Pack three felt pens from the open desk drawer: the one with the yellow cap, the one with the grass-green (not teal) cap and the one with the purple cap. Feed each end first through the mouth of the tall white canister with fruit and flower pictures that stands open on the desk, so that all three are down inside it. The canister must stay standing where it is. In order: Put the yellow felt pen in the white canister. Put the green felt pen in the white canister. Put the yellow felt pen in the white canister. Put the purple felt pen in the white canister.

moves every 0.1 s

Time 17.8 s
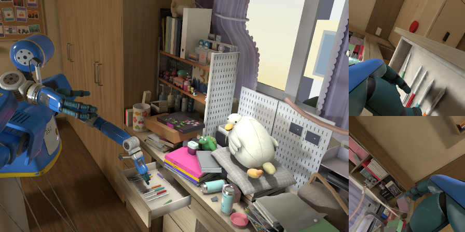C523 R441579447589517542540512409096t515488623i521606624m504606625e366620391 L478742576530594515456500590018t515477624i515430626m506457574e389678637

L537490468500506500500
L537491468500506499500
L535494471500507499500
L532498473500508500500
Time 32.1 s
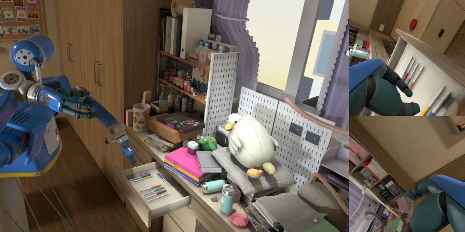C523 R441579447589517542540512409096t515488623i521606624m504606625e366620391 L453733602531593518451499587006t515469625i516439625m507457574e367653658

L502532484
L502531490
L502528495
L503522499
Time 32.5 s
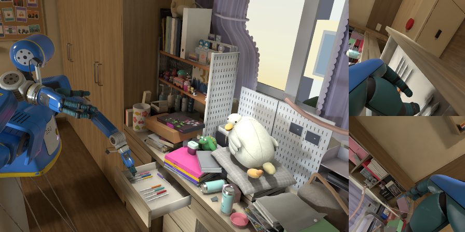C523 R441579447589517542540512409096t515488623i521606624m504606625e366620391 L455746598529594517450500587006t515469625i516439625m507457574e370664653

L502518501
L501509501
hold
hold
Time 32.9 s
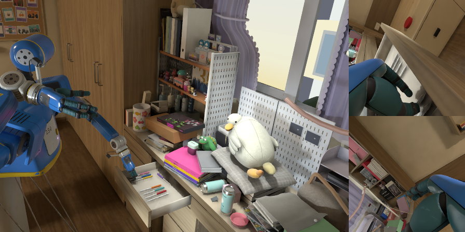C523 R441579447589517542540512409096t515488623i521606624m504606625e366620391 L456751598530594517450500587006t515469625i516439625m507457574e371667652

hold
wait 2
L499499502
hold
hold
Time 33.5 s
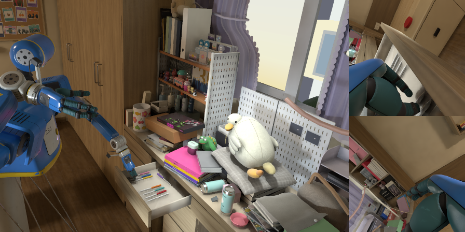C523 R441579447589517542540512409096t515488623i521606624m504606625e366620391 L455751598530594517450500587006t515469625i516439625m507457574e371666652

hold
L503501497
L507504496
L505506497
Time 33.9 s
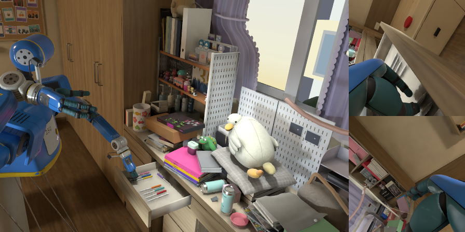C523 R441579447589517542540512409096t515488623i521606624m504606625e366620391 L457753597530594517450500587006t515469625i516439625m507457574e372667651

L502507499
L500507500
L498509501
hold
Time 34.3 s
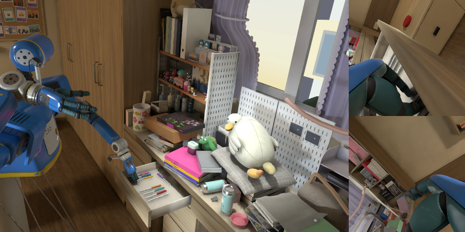C523 R441579447589517542540512409096t515488623i521606624m504606625e366620391 L458756597530594517450500587006t515468624i516439625m507457574e373669649

L499501500
hold
Lt500494500i500503501
hold
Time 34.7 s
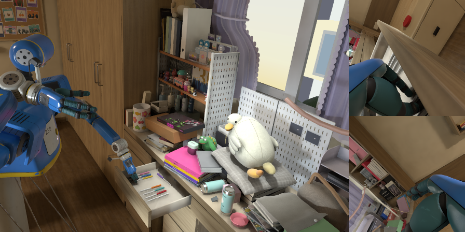C523 R441579447589516542540512409096t515488623i521606624m504606625e366620391 L458756597530594517450500587003t515466625i516439626m507457574e373669649

Li500504501
Lt500495500i500506500
Lt500498499i500504499
Lt501494498i501507497m500500499
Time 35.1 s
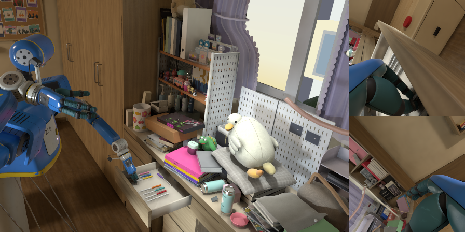C523 R441579447589516542540512409096t515488623i521606624m504606625e366620391 L458756597530594517451500587000t515464625i516442626m507457574e373669649

Lt501490496i502510495m500500497
Lt501489496i502511496
Lm500500497
Lm500500497
Lm500500497
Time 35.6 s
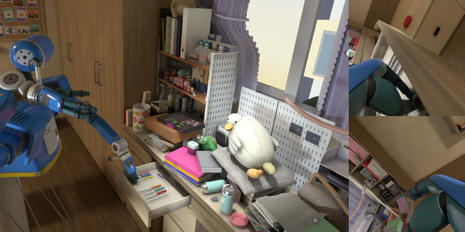C523 R441579447589516542540512409096t515488623i521606624m504606625e366620391 L458756597530594517451500587000t515462624i516442626m507456570e373669649

Lm500500497
hold
L498496501m500500497
L498489501
L498479499t501492498i501509497m500500497
